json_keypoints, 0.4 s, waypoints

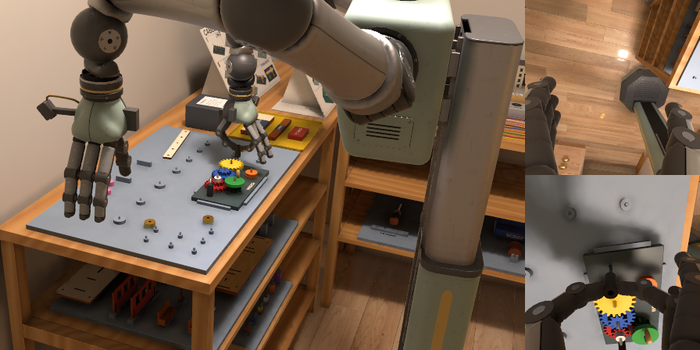R 415 -374 74, -2 1 -100, -98 18 2, 10, tips 0 -17 128, 23 79 145, 0 11 130, -23 78 145. L 447 391 326, 0 0 -100, 0 -100 0, 126, tips 0 76 145, 23 -74 147, 0 -74 147, -23 -74 147. Base. Camera 48 1259 806, 16 -89 -43, -98 -21 6
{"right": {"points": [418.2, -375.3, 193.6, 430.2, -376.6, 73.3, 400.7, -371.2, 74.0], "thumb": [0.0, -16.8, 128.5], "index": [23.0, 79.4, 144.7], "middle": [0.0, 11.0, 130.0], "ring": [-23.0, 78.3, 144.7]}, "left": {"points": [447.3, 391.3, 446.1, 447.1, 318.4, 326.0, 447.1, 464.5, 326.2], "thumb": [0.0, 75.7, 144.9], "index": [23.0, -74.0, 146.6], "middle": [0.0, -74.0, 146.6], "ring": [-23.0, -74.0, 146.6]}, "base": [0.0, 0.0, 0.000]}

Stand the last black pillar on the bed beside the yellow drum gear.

{"right": {"points": [418.4, -374.9, 183.8, 425.6, -375.4, 63.6, 406.0, -371.8, 64.0], "thumb": [0.0, -13.0, 126.3], "index": [23.0, 79.1, 144.9], "middle": [0.0, 3.6, 126.4], "ring": [-23.0, 77.9, 144.9]}, "left": {"points": [447.0, 391.1, 446.2, 446.8, 318.2, 326.1, 446.9, 464.3, 326.3]}, "base": [-0.1, -0.1, -0.001]}
